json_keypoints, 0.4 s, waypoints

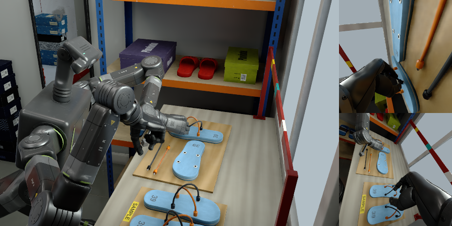R 427 -281 255, 0 1 -100, 67 74 1, 11, tips 15 29 124, 15 65 125, 6 44 74, -10 40 66, -21 39 60. L 516 176 55, 24 79 -57, -96 29 1, 8, tips 15 -30 124, 16 -63 125, 6 -44 74, -10 -40 66, -22 -39 59. Base. Camera 537 -1055 766, -5 89 -45, 100 8 3
{"right": {"points": [427.0, -281.8, 375.5, 416.7, -292.4, 255.4, 437.4, -269.6, 255.5], "thumb": [15.0, 28.6, 124.4], "index": [15.0, 64.8, 125.2], "middle": [6.4, 44.0, 74.5], "ring": [-10.0, 40.0, 65.9], "little": [-21.4, 38.8, 59.6]}, "left": {"points": [487.9, 81.1, 123.4, 502.6, 179.7, 55.1, 529.7, 171.5, 54.9], "thumb": [15.0, -30.0, 124.0], "index": [15.6, -63.0, 125.3], "middle": [6.2, -43.7, 74.2], "ring": [-9.8, -40.0, 66.2], "little": [-21.7, -39.0, 59.5]}, "base": [0.0, 0.0, 0.000]}

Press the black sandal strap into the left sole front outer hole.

{"right": {"points": [427.3, -281.7, 375.3, 417.0, -292.2, 255.2, 437.6, -269.5, 255.3], "thumb": [14.9, 28.7, 124.3], "index": [14.6, 64.8, 125.1], "middle": [6.3, 44.0, 73.7], "ring": [-10.0, 40.0, 66.0], "little": [-20.9, 38.9, 59.0]}, "left": {"points": [490.2, 78.2, 120.3, 505.1, 176.9, 52.1, 532.0, 168.7, 51.9], "thumb": [15.2, -30.5, 123.8], "index": [15.4, -63.4, 125.3], "middle": [6.3, -43.7, 73.8], "ring": [-10.0, -40.1, 65.6], "little": [-21.5, -38.9, 59.4]}}
